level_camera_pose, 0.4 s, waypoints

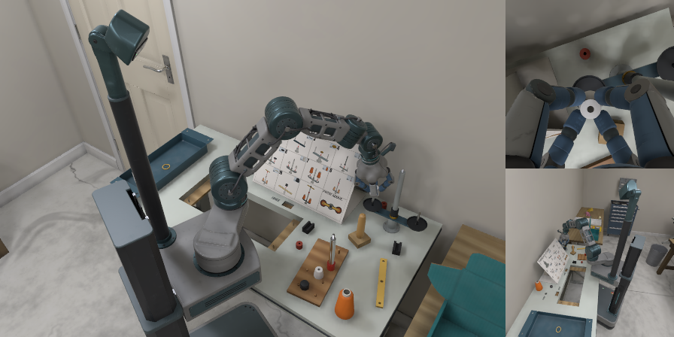R 356 1051 1101, 22 96 14, -17 18 -97, 22, tips 0 -20 156, 21 0 156, 0 21 156, -20 0 157. Base. Camera 1206, -4 65 76, 100 7 0
R589763525522596514483518403022t500500500i500500500m500500500r500500500 B500500500

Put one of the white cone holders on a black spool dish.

R589772526522596514483518403007t500504498i493500497m500492496r508500497
